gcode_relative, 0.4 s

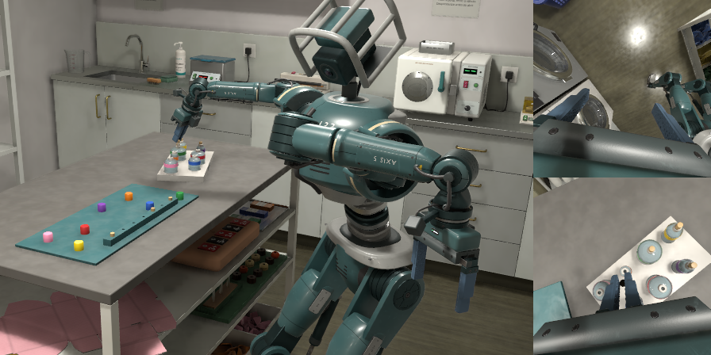R 261 -756 127, 27 -35 -90, -79 -61 0, 10. L 164 571 203, 0 0 -100, 0 -100 0, 110. Base. Camera 817 1320 706, -38 -87 -32, -92 39 4

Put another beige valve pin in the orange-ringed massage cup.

T1 G91 G1 X-1.8 Y-3.0 Z-9.8 A0.0 B0.0 C0.0 S0.3
